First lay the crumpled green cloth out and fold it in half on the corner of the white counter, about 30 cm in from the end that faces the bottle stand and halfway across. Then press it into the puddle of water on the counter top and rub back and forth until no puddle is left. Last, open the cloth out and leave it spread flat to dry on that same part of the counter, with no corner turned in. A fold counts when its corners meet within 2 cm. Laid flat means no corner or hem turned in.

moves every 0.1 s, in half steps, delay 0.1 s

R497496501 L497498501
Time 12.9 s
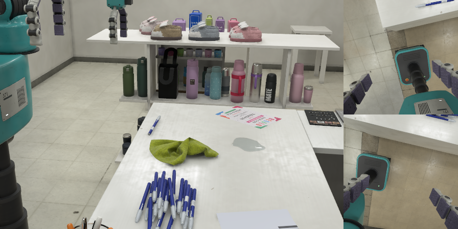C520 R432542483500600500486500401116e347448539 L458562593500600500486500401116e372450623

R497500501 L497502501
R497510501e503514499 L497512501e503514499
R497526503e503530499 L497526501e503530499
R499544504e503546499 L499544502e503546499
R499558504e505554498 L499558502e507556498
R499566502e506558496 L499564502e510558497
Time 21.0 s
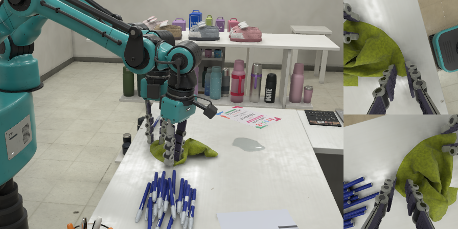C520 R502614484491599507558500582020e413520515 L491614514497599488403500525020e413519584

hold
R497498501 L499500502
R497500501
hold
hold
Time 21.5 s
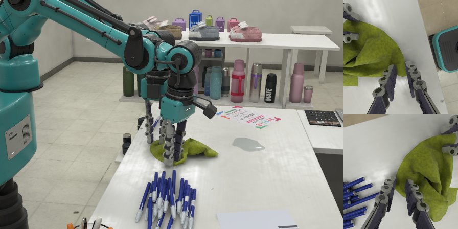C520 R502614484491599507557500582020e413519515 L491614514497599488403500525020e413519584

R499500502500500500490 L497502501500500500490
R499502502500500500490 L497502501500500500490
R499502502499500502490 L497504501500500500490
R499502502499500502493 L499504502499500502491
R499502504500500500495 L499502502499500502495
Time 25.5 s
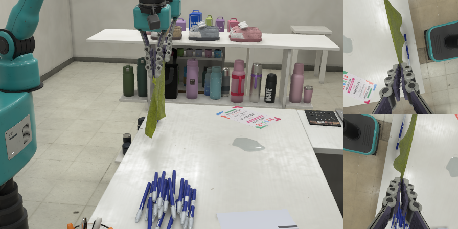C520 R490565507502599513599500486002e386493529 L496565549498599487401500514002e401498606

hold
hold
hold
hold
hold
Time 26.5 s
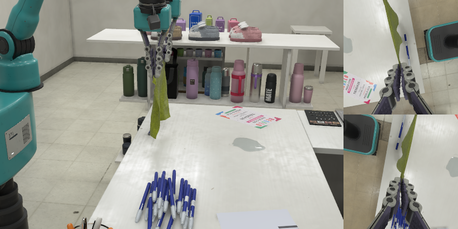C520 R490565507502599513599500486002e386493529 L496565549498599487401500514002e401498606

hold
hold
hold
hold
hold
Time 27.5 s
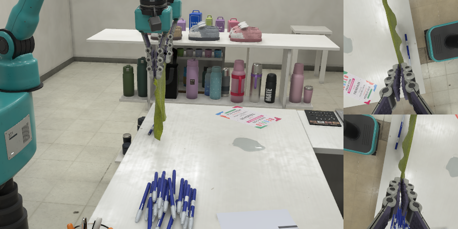C520 R492567507502599513599500486002e388494528 L497567548498599487401500514002e403499605

R577588488498498495500 L578588491500500494500
R581592488 L582592492500500494500
R581592488498500493500 L582592492501500492500
R581592488498500493500 L582592492
R583594488496500492500 L583592490500500494500
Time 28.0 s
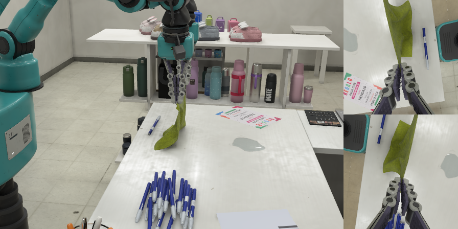C520 R506583505504599512599498486002e401504525 L512583546501599488401503514002e415510601

R584594486496498492500 L584592491499500491500
R584594486497498490500 L584594491499500491500
R584590486497498490500 L584592493498500489500
R581582488497500486500 L582582492499500485500
R577570488496500482500 L577568493499500480500
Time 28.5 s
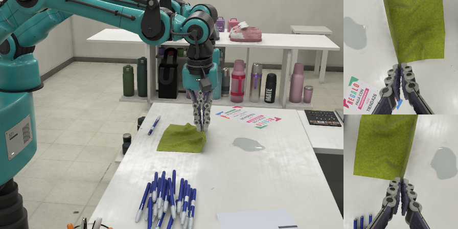C520 R523602502508599512599493487002e415520522 L529602544506599487401507514002e428528596

R566552490496500477500 L566552495498500478500
R551536489495500479500 L553536496497498480500
R533522493496500483500 L532522499497498484500
R517510496
L506504502500500496500
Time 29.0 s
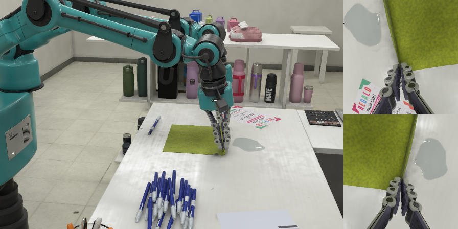C520 R536612501520597510597481487002e421529521 L542612542517597486403519513002e433538595

hold
hold
L499498504
R493490497 L494488504
R483474500499498502500 L485474505
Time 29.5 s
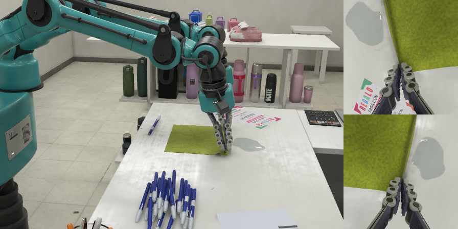C520 R537613501522597509597479486002e421529521 L543613542519597485403521513002e433538595

R470454501500498504500 L469454508501500503500
R454436504500498506500 L454436509502500507500
R440428506499500508500 L440426512501500509500
R430426506500500511500 L431424513502500511500
R421436507501500513500 L420434513501500513500
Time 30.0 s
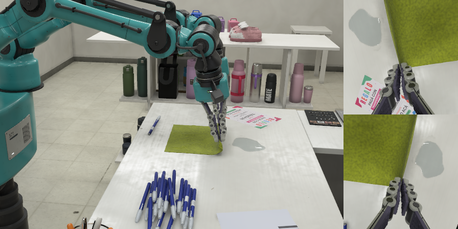C520 R533606501520597510597481487002e417522522 L538607542517597486403519513002e429530596

R412452508500500517500 L412452514503500516500
R409480509500498517500 L407480515504500518500
R408510511502498518500 L407510515504500518500
R411538510502498518500 L412538514503500516500
R418558508501500515500 L419556512503500514500
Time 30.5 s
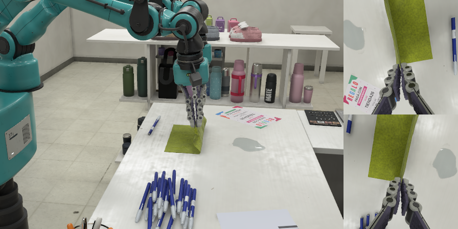C520 R515597503510599511599491487002e408511523 L521597545507599487401509513002e421517598

R427566507500500513500 L427566511502500511500
R440566506500500511500 L439566509503500510500
R456562503 L456562509502500507500
R474554501 L474554507
R487540501 L487540506
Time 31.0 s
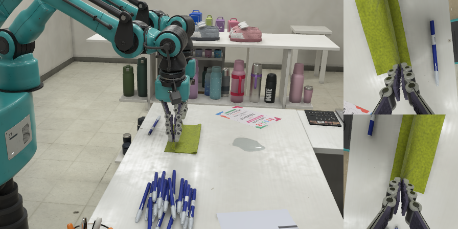C520 R502610505503599512599499486002e405508524 L508609546500599488401502513002e417513599

R494522500
hold
L497502503
hold
hold
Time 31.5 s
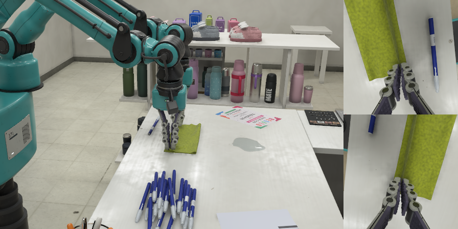C520 R501614505502599512599500486002e406509523 L506614547499599488401501514002e418514598

R496502499500498500512 L495502502502500501512
R492502499 L492500504
R489500500 L490500503
R489502500 L490500503
hold
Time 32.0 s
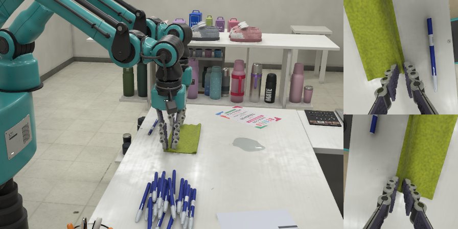C520 R500614505502599512599500487014e406509523 L506614547499599489401501514014e418514598

R496502500
hold
L497502501
hold
hold
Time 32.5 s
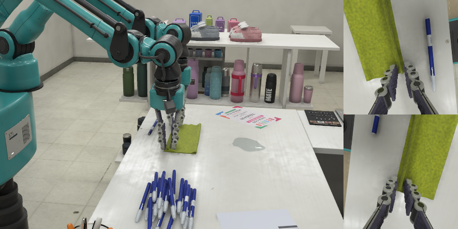C520 R499614505502599512599499487014e405508523 L505614547499599489401501514014e417513598

R497474501 L497474501
R497444501 L497446501
R497420501 L497420501
R497414503 L496414500
R497436503 L496436500
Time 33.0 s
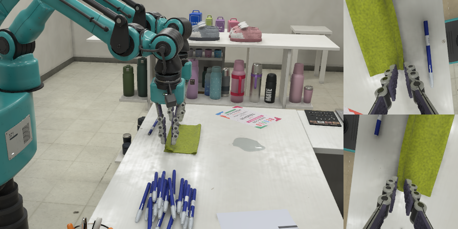C520 R500610505502599512599500487014e403506524 L505610547499599489401500514014e415511599

R499464502 L497464501
hold
L499494502
R497494501
hold
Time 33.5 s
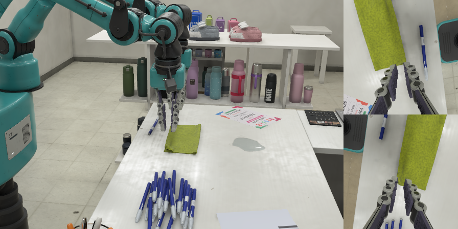C520 R499601505502599512599500487014e401504525 L505601547499599489401500514014e413509600

R500496506501510498540 L499496508
R504500512502526494540 L501494520
R511502521506548489540 L503494533
R514504531510570485540 L504492546
R516504536513584481540 L505490555
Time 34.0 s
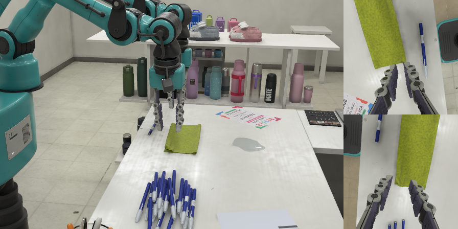C520 R500601506505599513597498476050e400503525 L505600549499599489401500514014e413508601

R518504539516592480500 L506490558
R518504539517594478500 L506490560
R518506539517594478500 L506490558
R517506540517594478500 L506490558
R519506541517596478500 L506490558
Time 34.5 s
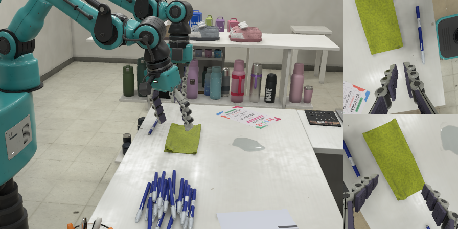C520 R504603513526596513566492425090e394498528 L507599559499599488401500514014e413506606

R520504544517596478500 L506490558
R521506542517596478500 L506490560
R520516539514584480500 L505490555
R515538533510566485500 L505492544
R511554523508544490500 L503494531
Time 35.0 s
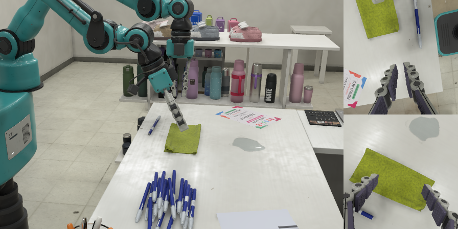C520 R508605521544590500506497400090e391496534 L508598570499599488401500514014e412504610

R504562512504524495500
R500550504
R497530501
hold
hold
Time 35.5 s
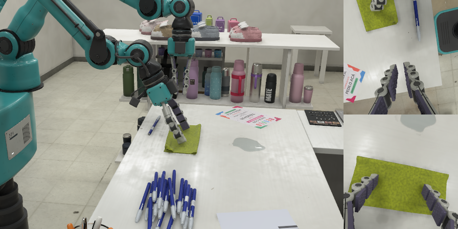C520 R510615524548588493486500401090e397500535 L509597574499599489401500514014e412503612

hold
hold
hold
R497500501500500500500
L498498499
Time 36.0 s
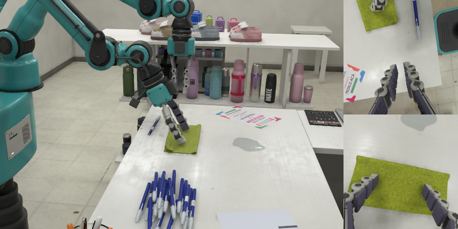C520 R510615524548588493486500401090e397500535 L509597574499599489401500514014e412503612

hold
hold
R509500499 L498496499
R531500497
R551502494
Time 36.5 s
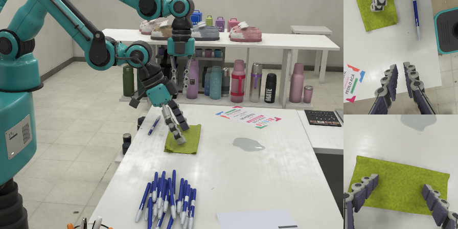C520 R510615524548588493486500401090e397500535 L509597574499599489401500514014e412503611

R567502491
R570502490 L500498500
R572502490
R572502490
R574502491
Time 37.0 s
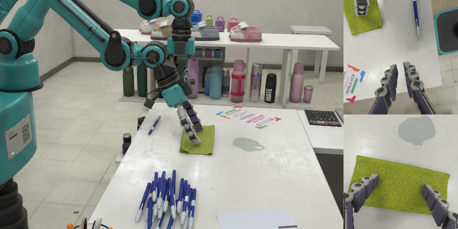C520 R521615522547588493486500401091e404505535 L509597574499599489401500514014e412503611

R574502491
R574502491
R574502491
R574502491
R572502490
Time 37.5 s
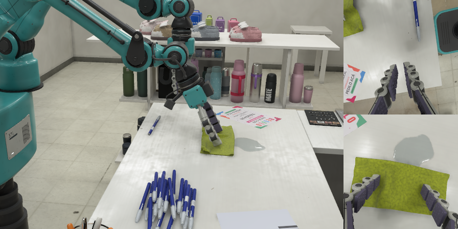C520 R535615521547588493486500401090e412513534 L509597574499599489401500514014e412503611

R573502489
R561502480
R540502462
R519502443
R505500429
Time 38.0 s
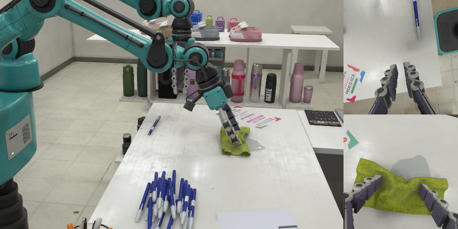C520 R548616518547588493486500401089e419523532 L509597574499599489401500514014e412503611

R501502423
R501504422
R499504423
R500502421
R501502445
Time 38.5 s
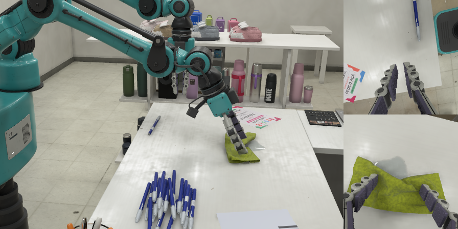C520 R549616505548588495486501401091e420526526 L509597574499599489401500514014e412503612

R507502486
R513502528
R517502553
R520502567
R521504574
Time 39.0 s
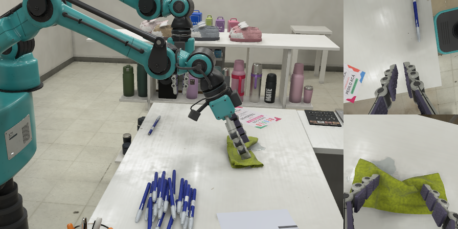C520 R550615502548588493486500401091e421527525 L509597574499599489401500514014e412503611

R521502576 L499498502
R521502576
R517502553
R511502511
R504502472
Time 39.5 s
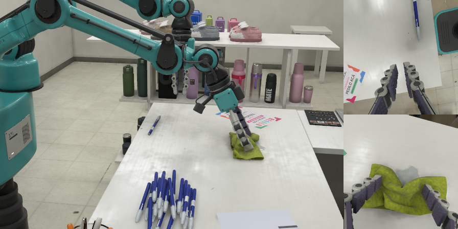C520 R554616515548588492486499401090e423529531 L509597574499599489401500514014e412503611

R501502445
R501502430
R500504421
R500504421 L500498500
R498504420
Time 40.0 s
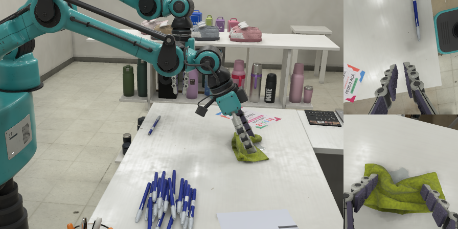C520 R555615509548588494486501401091e423532527 L509597574499599489401500513014e412503612

R501502445
R507502486
R514502526
R517502553
R520504567
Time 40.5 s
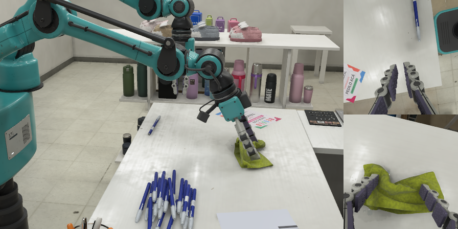C520 R556615499548588494486501401090e424534524 L509597574499599489401500514014e412503611

R521504574 L499498502
R521502576
R520502578
R517502553
R510502512
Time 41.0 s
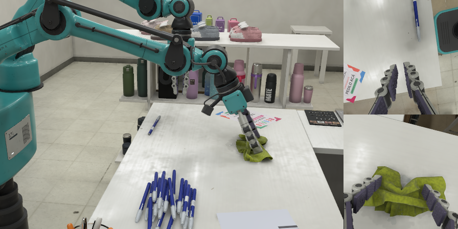C520 R560616512548588492486499401090e426536530 L509597574499599489401500514014e412503611

R505502470
R502502443
R501502430
R499504423
R499504423
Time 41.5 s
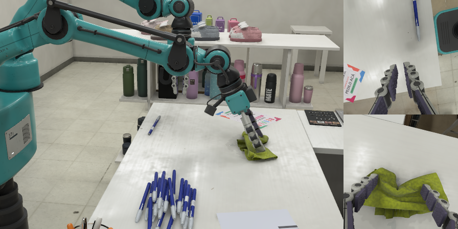C520 R561615509548588494486500401090e427539528 L509597574499599489401500513014e412503612

R497502422
R497502435
R498502454
hold
hold
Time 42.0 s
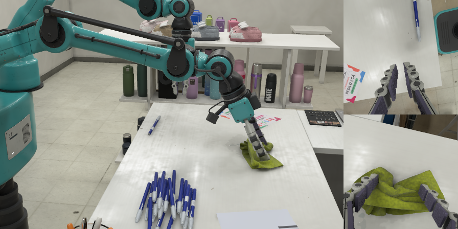C520 R562616496548588494486501401090e427543522 L509597574499599489401500514014e412503611

hold
hold
R500502506
R502502529
R505502549
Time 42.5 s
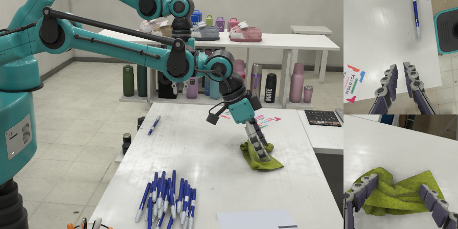C520 R562616495548588494486501401090e427544522 L509597574499599489401500514014e412503611

R507502567
R510504576
R509504578
R509502578
R509502578
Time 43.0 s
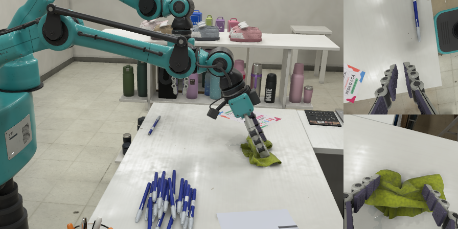C520 R563616504548588492486499401091e428542527 L509597574499599489401500514014e412503611

R505502555
R495502513
R487502472
R482502446
R476502431
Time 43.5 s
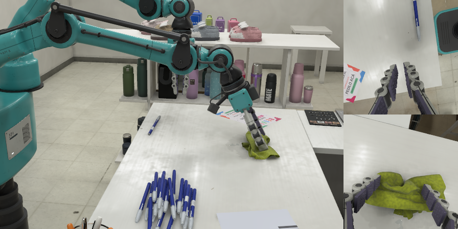C520 R564616513548587492486499401090e428541530 L509597574499599489401500513014e412503611

R477502425
R479502426
R479502426
R480502450
R486502491
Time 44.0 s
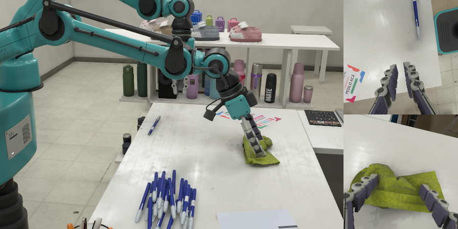C520 R560616501548587494486501401090e426539524 L509597574499599489401500514014e412503611

R493502531
R495502558
R497502571
R497502578
R499502578
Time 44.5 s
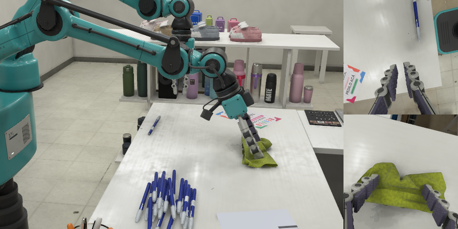C520 R558616503548587493486499401091e425536526 L509597574499599489401500514014e412503611

R500502579
R497502554
R491502514
R484502473
R480502446
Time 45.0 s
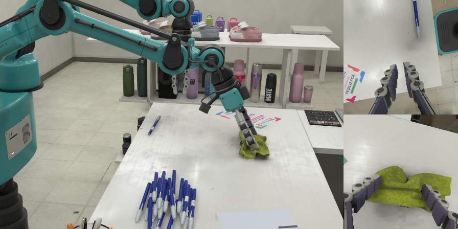C520 R558616515548587492486499401090e425533531 L509597574499599489401500514014e412503611

R476502431
R477504425
R479502426
R477502425
R480502450
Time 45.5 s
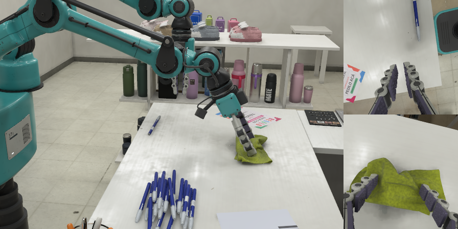C520 R555616505548587494486501401090e423531526 L509597574499599489401500513014e412503612

R486502491
R493502531
R495502558
R497502571
R499504578
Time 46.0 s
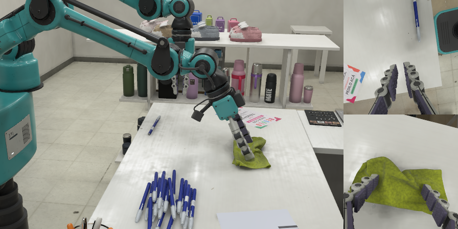C520 R552615501548587493486500401091e422529525 L509597574499599489401500514014e412503611

R499502578
R500502579
R489502569
R470502551
R449502534
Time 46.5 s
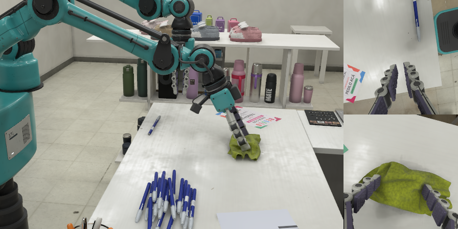C520 R552616515548587492486499401090e421526532 L509597574499599489401500514014e412503611

R436502523
R430502517
R429502514
R429502512
R429502512
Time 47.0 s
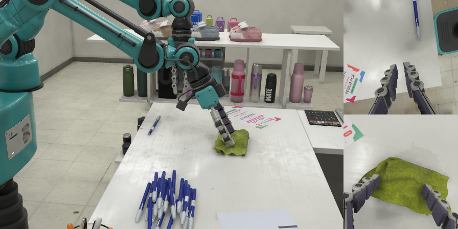C520 R543616520549587492486499401090e415517534 L509597574499599489401500513014e412503612

R429502512
R429502514
R440502512
R460502509
R479494505
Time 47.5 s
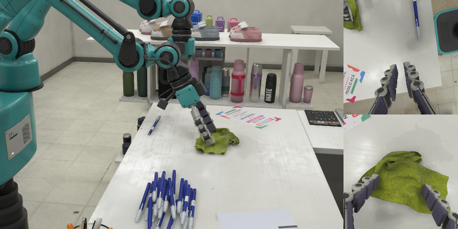C520 R528615523549587493486500401090e408509535 L509597574499599489401500514014e412503611

R491480501
R496464500
R497450501
R497452501
R497498501
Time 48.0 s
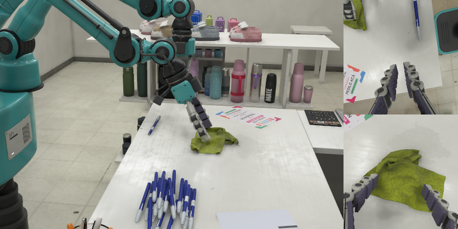C520 R526612523548588493486500401090e405506535 L509597574499599489401500514014e412503611

hold
hold
hold
hold
R503482499501514503477
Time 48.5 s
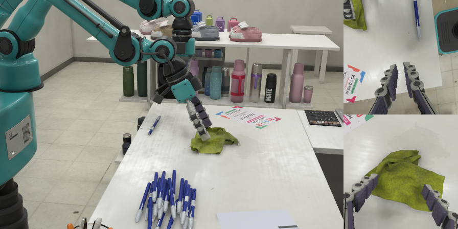C520 R526612523548588493486500401090e405506535 L509597574499599489401500514014e412503611

R509470493502530505500
R523462483505550510500
R536464471506562513500
R550474459508572514500
R557488451508574514500
